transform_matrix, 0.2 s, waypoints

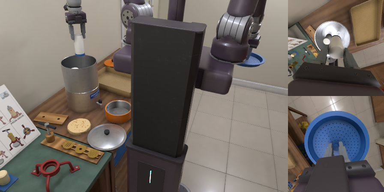R 462 -280 1122, 24 -5 -97, -22 -98 0, 21. L 170 575 1184, -1 1 -100, 82 -58 -1, 49. Base. Camera -798 -176 1579, 79 29 -54, 37 -93 3
right matrix: 0.947 -0.218 0.237 0.462 -0.211 -0.976 -0.055 -0.280 0.244 0.002 -0.970 1.122; gripper: 0.021
left matrix: 0.578 0.816 -0.005 0.170 0.816 -0.578 0.010 0.575 0.005 -0.010 -1.000 1.184; gripper: 0.049
base: 0.000 0.000 0.000

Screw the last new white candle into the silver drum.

right matrix: 0.946 -0.218 0.238 0.463 -0.211 -0.976 -0.054 -0.280 0.244 0.000 -0.970 1.122; gripper: 0.016
left matrix: 0.618 0.786 0.002 0.187 0.786 -0.618 0.013 0.567 0.012 -0.006 -1.000 1.185; gripper: 0.039
